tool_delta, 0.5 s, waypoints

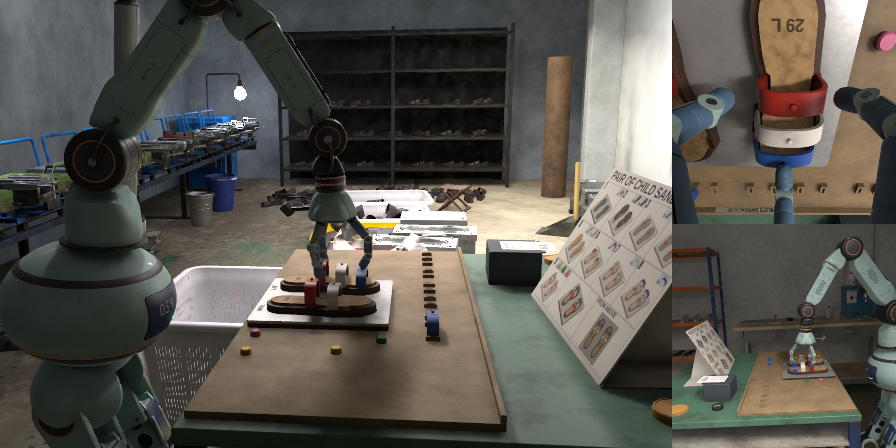R -6 361 1314, 4 100 0, 59 -2 81, 93, tips 0 -54 147, 47 27 147, -47 27 144. Base. Camera 1299, 0 21 98, 100 1 0

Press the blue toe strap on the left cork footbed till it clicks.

R501499499502504500486t500506500i492496500m510495503 B500500500
